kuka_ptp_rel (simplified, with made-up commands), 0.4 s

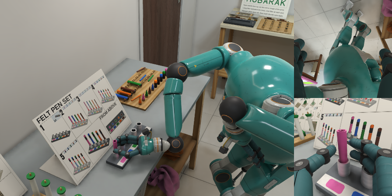R joints 127 4 -124 75 -157 89 46, 653 115 72, 100 -4 0, -4 -100 0, 23, tips 0 -21 145, 12 20 147, -12 20 146. L joints 124 120 -74 131 -39 104 -8, 248 320 210, -34 -24 -91, 60 -80 -1, 126, tips 0 75 145, 12 -74 147, -12 -74 147. Torso joints 371. Base. Camera 628 976 888, -9 -82 -56, -99 11 0

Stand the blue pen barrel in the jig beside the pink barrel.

R: PTP_REL {A1 5.15, A2 3.58, A3 2.81, A4 6.80, A5 2.27, A6 1.48, A7 -1.51}
R: GRIP(23.1)
